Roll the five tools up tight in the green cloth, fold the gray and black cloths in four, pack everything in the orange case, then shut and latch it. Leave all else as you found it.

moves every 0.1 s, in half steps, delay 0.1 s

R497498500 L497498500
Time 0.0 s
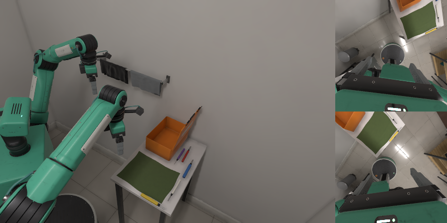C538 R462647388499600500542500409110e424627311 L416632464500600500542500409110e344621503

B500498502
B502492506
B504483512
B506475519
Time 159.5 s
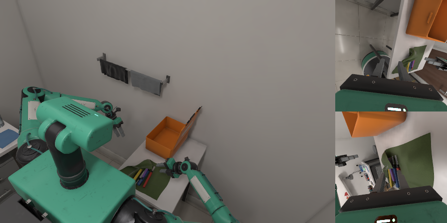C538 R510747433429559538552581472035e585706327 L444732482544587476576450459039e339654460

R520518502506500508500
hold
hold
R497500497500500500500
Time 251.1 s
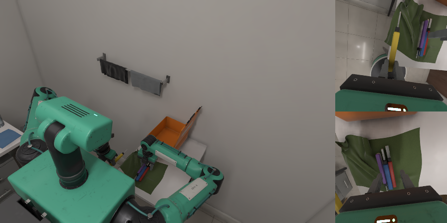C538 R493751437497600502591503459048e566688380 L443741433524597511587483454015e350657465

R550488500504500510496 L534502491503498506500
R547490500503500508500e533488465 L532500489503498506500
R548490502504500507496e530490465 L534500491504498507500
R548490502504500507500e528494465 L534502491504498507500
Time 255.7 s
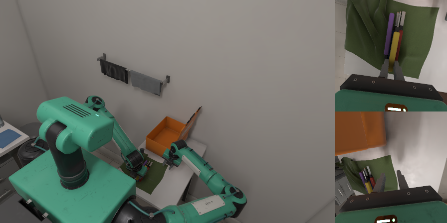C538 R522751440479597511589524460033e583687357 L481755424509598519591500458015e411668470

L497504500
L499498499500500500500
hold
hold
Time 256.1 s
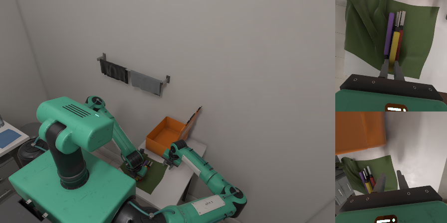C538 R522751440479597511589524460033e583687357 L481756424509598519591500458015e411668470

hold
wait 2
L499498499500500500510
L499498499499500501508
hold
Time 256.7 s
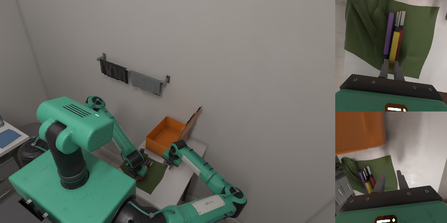C538 R522751440479597511589524460033e583687357 L481756424509598519591500458023e411668470

hold
hold
hold
R497500500500500497500 L497490500501500499500
R496502502498500496500 L499482499501500499503
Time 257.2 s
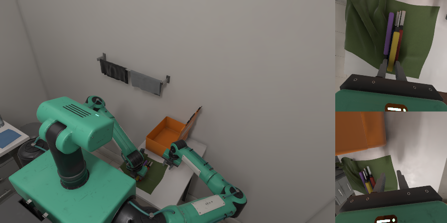C538 R522751440479597511589524460033e583687357 L481755424508598519591500458023e411668470

R493502502497500494500 L497480497
R493500502497500494500 L497480497
R493500502497500494500 L499478499
R493502502497500494500 L501480496501500499504
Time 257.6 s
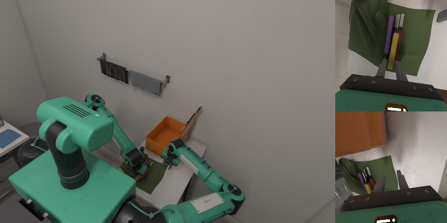C538 R521752441483598509589519460033e582687359 L481751424509598519591500458026e411665470

R493502502497500494500 L514488486
R492502503497500492500 L528498477
R494502503497500492500 L536502474
R494502503496500493500 L539502474500498500504
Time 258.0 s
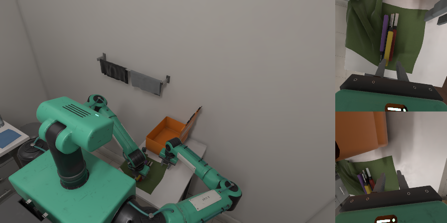C538 R519753442488599507590514459033e580687363 L485749421509598519591500458030e415664469

R490502502494500492500 L538500472
R490502502496500490500 L535500472
R492502503497500492500 L529508478
R493506502497500494500 L524514484
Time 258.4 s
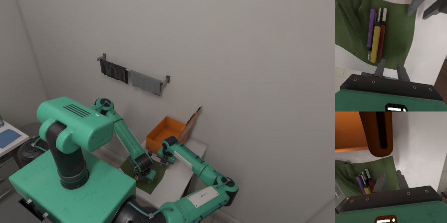C538 R518754443494600503591507459033e577686367 L494750415509598519591500459034e425667465

R493508502497500494500 L519516485
R493508502497500494500 L519514485
R492506503497500494500 L521514484
R493506502498500496500 L519514485
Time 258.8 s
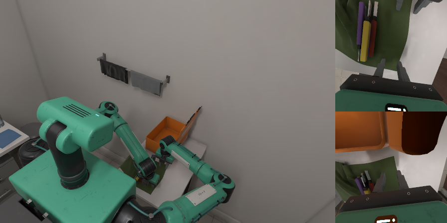C538 R517756443498600501591502459033e575686371 L499754412509598519591500459034e431670463

R494502500 L511510491
hold
hold
hold
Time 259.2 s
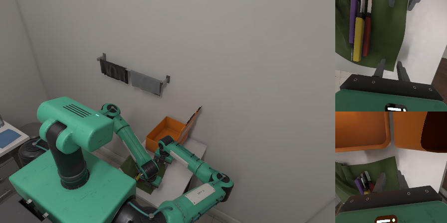C538 R516756443500600500591500459033e574687372 L501756411509598519591500459034e434672461

hold
hold
L497498500
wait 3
R499506499 L499504499
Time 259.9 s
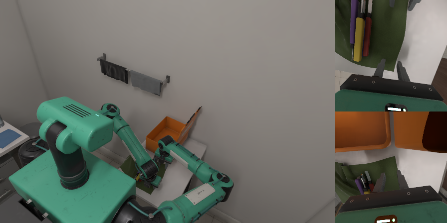C538 R516756443500600500591500459033e574687372 L501756411509598519591500459034e433672461

R500514497499500499497 L499510499500500500497
R503518497 L497514497
R503518497 L497514497
R501518496 L497514497
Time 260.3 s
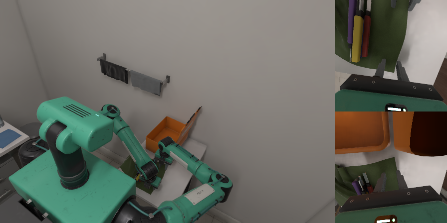C538 R517760443500600500591500459030e573688372 L501758411509598519591500459031e434673461

R500514497 L499512499
R499508499 L497506500
hold
hold
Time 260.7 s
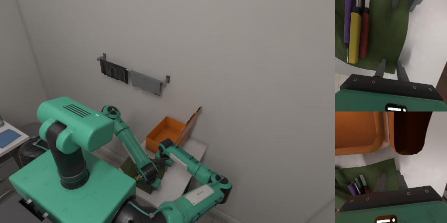C538 R517763443500600500591500459030e573690371 L501761411509598519591500459031e434675460

hold
L499500499
R499502499 L500502500
R499504499 L500502500
R499504499 L499502499
R499504499 L499504499500500500497
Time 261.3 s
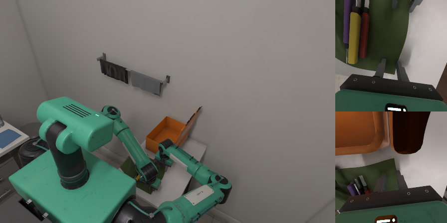C538 R517763443500600500591500459030e573690371 L501761411509598519591500459031e434675460

hold
L497504500
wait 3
L497504500500500500503
hold
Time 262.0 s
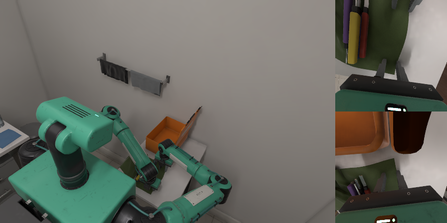C538 R517763443500600500591500459030e573690371 L501761411509598519591500459028e434675460

hold
L497504500499500501497
hold
hold
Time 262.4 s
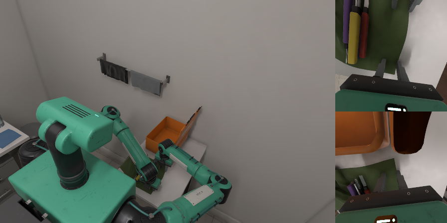C538 R517763443500600500591500459030e573690371 L501761411509598519591500459028e433675460

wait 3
L497504500500500500503
hold
hold
R499502499500500500494 L497504500501500501494
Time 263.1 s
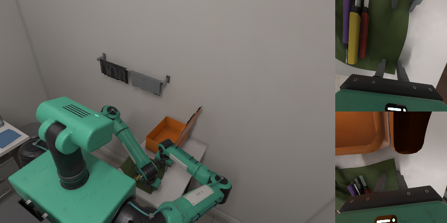C538 R517763443500600500591500459030e573690371 L501761411509598518591500459031e433675460

R497502500 L494504500
R496504502500500500495 L493504502500500500494
R494504500 L493504502
R494504500500500500495 L493504502500500500495
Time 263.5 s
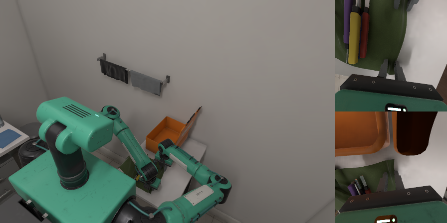C538 R517763443500600500591500459019e572690372 L500761411509598519591500459019e433675461

R494504500 L493504502
R494502500500500500495 L493504502500500500496
R494504500 L493502502
R493504502500500500497 L492504503501498501497
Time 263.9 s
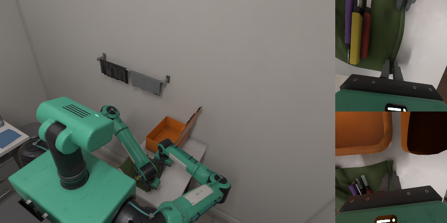C538 R516763444500600500591500459009e572690372 L500761411509598519591499458010e432675461

R490504502 L492504503
R492502500500500500497 L492504503500500500497
L493504502
R496504499
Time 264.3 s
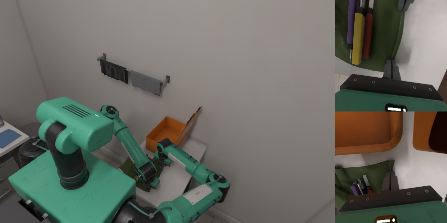C538 R515763444500600500591500459002e571691373 L499761412509598519591500459002e431675461

hold
hold
R496504499500500500504 L496504499500500500504
hold
hold
R499504499
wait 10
R499500499 L497502497500500503500
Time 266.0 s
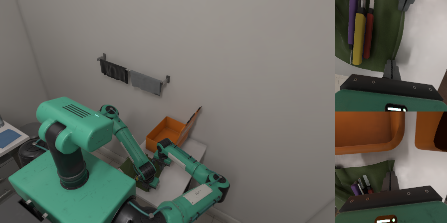C538 R515763444500600500591500459002e571691373 L499761412509598519591499459002e431675462

R499498499 L499498499
R499496499 L499496499
R500494497503500500500 L499496499500502500500
R501494496 L501496496
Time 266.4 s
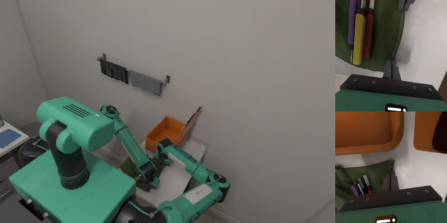C538 R515763444500600500591500459002e571691373 L499761412508598519591500459002e432675461

R504496496 L504498493
R506498494 L506498494
R506500494 L504498496
R506500494 L504498496
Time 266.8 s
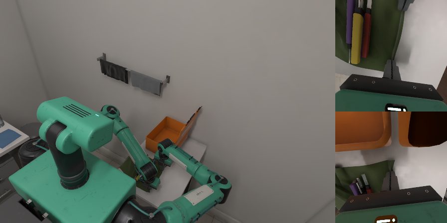C538 R516762443500600501591500459002e572690372 L500760411508598519591500458002e433675461

R506498494 L506500494
R510498493500502500500 L508500491
R513498490 L511498491500502500500
R514498488500502500500 L513498490
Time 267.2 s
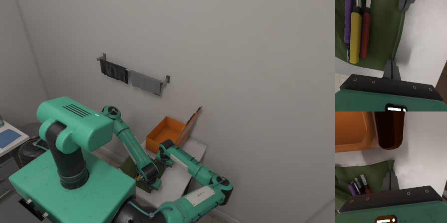C538 R518762442500600501591500458002e574690370 L502761410508598519591501458002e434675460

R515500490 L513498490500502500500
R515500490500502500500 L513500490
R514498488 L513500490500502500500
R514498488500502500500 L513498490
